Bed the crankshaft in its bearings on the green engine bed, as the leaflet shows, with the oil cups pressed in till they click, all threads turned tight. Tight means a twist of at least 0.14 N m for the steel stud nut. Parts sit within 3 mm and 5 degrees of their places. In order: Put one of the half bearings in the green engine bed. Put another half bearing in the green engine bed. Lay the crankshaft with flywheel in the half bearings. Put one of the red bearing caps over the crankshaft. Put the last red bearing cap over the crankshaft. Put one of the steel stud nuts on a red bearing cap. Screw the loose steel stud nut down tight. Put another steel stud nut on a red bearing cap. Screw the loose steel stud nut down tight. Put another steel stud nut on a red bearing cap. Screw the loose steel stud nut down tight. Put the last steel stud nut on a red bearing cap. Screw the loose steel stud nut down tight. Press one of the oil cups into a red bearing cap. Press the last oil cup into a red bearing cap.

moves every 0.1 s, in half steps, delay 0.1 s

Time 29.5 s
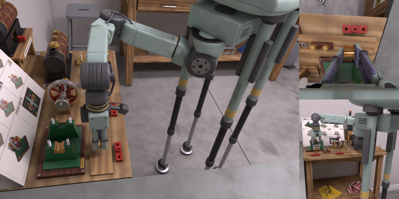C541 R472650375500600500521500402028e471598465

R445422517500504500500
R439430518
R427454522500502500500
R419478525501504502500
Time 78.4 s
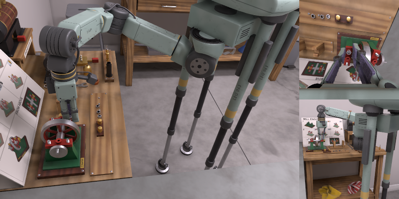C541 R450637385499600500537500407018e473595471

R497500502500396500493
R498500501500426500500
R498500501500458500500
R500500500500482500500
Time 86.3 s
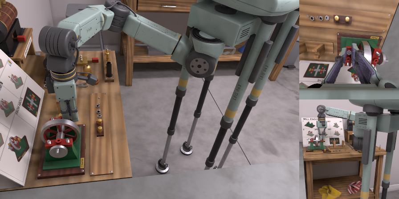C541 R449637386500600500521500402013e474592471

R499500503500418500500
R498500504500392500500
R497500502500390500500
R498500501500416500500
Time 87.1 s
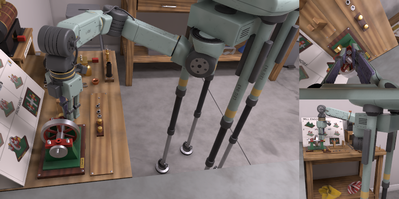C541 R449637386500600500584500445014e472597471

R501500497500610500500
R501500497500582500500
R499500498500548500504
R500500500500482500500e501498502
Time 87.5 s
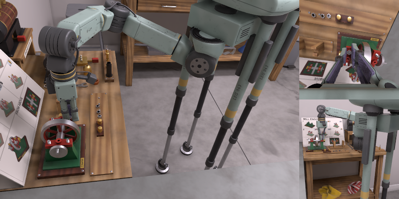C541 R449637386500600500523500403012e474592471

R499500503500422500500
R498500504500392500500
R497500502500390500500
R498500501500416500500
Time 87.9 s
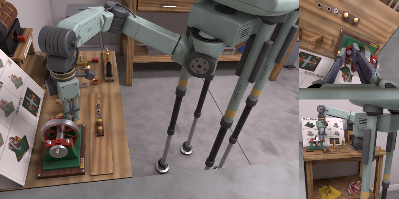C541 R449637386500600500562500422017e473594471

R500500500500454500493
R503500501500518500500
R502502499500578500500
R503502498500608500500
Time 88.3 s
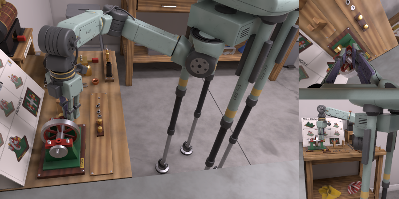C541 R449637386500600500584500445014e472597471

R502502496500610500500
R501500497500586500500
R499500498500546500510
R500500500500480500504
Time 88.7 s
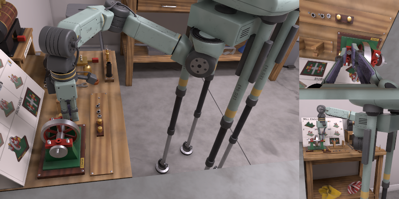C541 R449637386500600500526500404012e474592471

R499500503500422500500
R498500504500394500500
R498500504500392500500
R498500501500416500500
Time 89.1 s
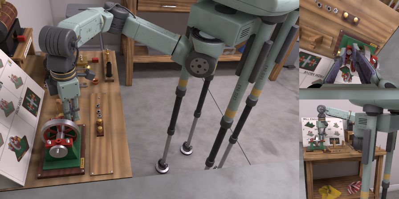C541 R449637386500600500562500422017e473595471

R500500500500452500493
R500502500500518500500
R502500499500578500500e507478503
R503500498500610500500
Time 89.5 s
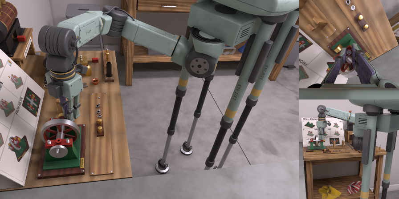C541 R449637386500600499579500438013e473596471

R502500496502608499500
R501500497502584499500
R499500498500546500510
R500500500498480501504
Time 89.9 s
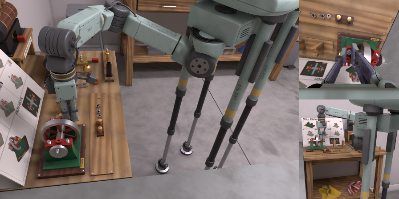C541 R449637386500600500526500404013e474592471

R499500503500422500500
R498500504500392500500
R497500502500392500500
R498502501500416500500
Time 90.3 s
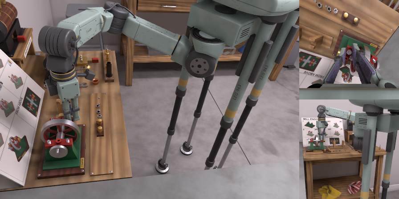C541 R449637386500600500569500428017e473596471

R500500500500452500493
R500500500500518500500
R502500499500578500500
R503500498500606500500
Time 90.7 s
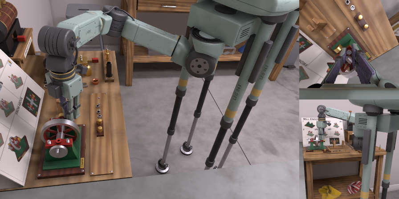C541 R449637386500600500583500444014e472597471

R503500498500608500500
R501500497500584500500e507476500
R499500498500548500510
R500500500500482500504
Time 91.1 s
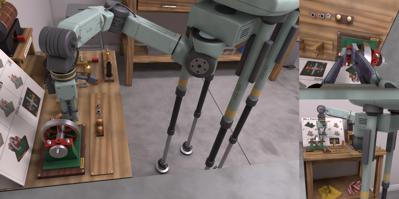C541 R449637386500600500527500404013e474593471

R499500503500420500500
R498500504500390500500
R497500502500392500493
R498500501501426502500
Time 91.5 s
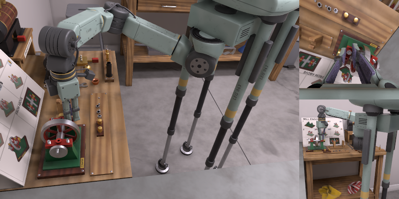C541 R449637386500600500570500429016e472596471

R498500501501460502500
hold
R500500500500496500495
hold
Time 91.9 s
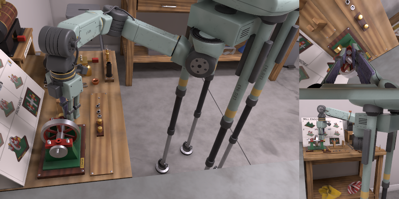C541 R449637386500600500587500450014e472597471

hold
R502500499500546500500
R502500499500592500500
R503500498500612500500
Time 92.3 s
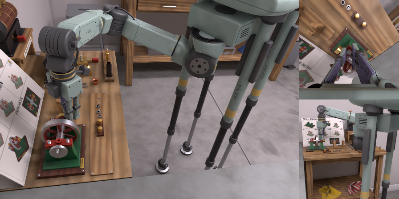C541 R449637386500600500574500432014e472597471

R502500496500606500500
R501500497500576500500
R502500499500534500510
R501500502500470500503
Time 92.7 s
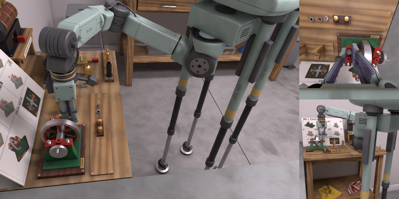C541 R449637386500600500519500402014e474592471

R499500503500416500500
R497500502500390500500
R497500502500390500500
R498500501500414500500
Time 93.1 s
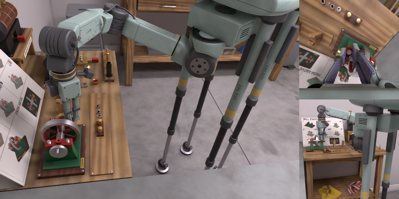C541 R449637386500600500570500428017e473596471

R498500501500452500493
R500500500500520500500e503488501
R502500499500580500500
R503500498500610500500
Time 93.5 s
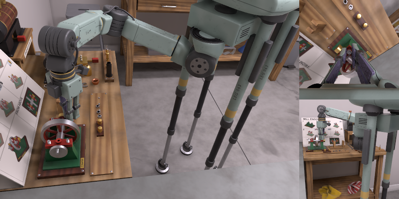C541 R449637386500600500579500438013e472597471

R503500498500608500497
R503500498502584499497
R503500498500548500504
R503500501500482500500
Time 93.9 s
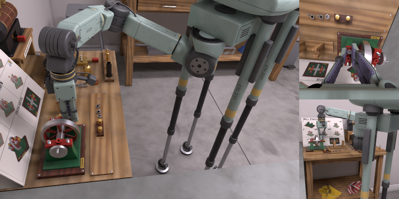C541 R449637386500600500523500403013e474592471

R499500503500422500500
R498500504499392498500
R497500502500392500500
R498500501500418500500
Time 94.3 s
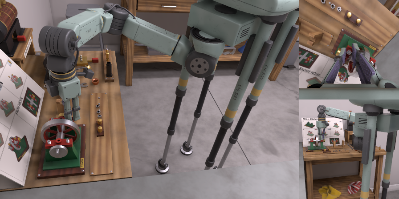C541 R449637386500600499570500428017e473595471

R500500500500452500493
R500500500502518499500
R502500499502578499500
R503500498500610500500
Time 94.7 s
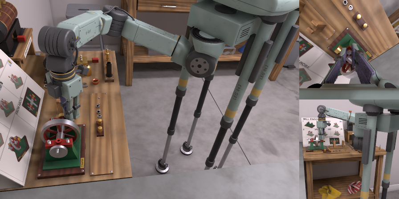C541 R449637386500600500579500438013e472597471

R502500496500608500500
R501500497500584500497
R502500499500546500504
R500500500500480500500
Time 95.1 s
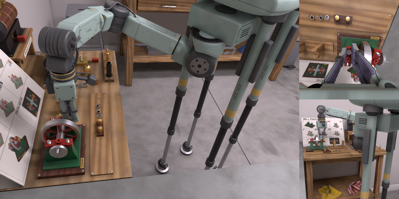C541 R449637386500600500522500403013e473593471

R499500503500422500500
R498500504500392500500
R498500504500392500500
R498500501500416500500
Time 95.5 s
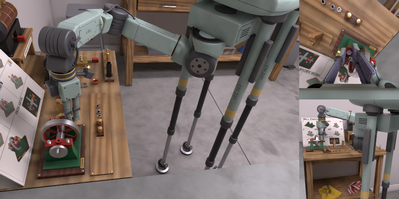C541 R449637386500600500570500429017e473596471

R498500501500454500493
R500500500500518500500e504488502
R501500497500578500500
R502500496501610502500
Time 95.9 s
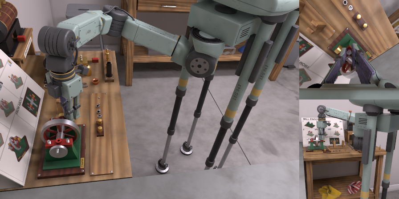C541 R449637386500600500578500438014e472597471

R501500497501608502500
R501500497500584500500
R502498499500548500510
R500498500500482500504
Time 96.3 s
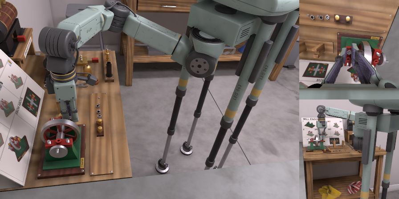C541 R449637386500600500523500403013e474592471

R499500503500420500500
R498502504500390500500
R498500504500392500500
R498500501500416500500
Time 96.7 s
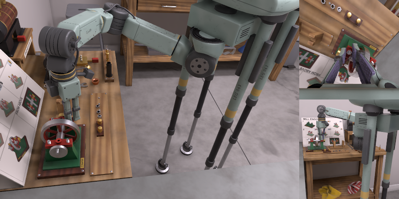C541 R449637386500600500570500429017e473595471

R500500500500454500493
R500500500500518500500
R502500499500578500500
R503500498500610500500
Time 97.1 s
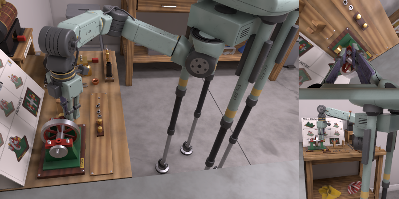C541 R449637386500600500579500439014e472597471

R502500496500610500500
R501500497500584500500
R499500498500546500510
R498500501500482500504
